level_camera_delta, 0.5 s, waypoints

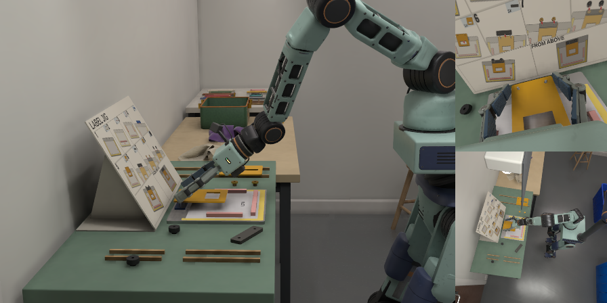R -124 468 1565, -80 60 7, 8 0 100, 104. Base. Camera 514, 0 23 97, 100 2 0

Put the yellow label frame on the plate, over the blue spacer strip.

R501501501500500500490
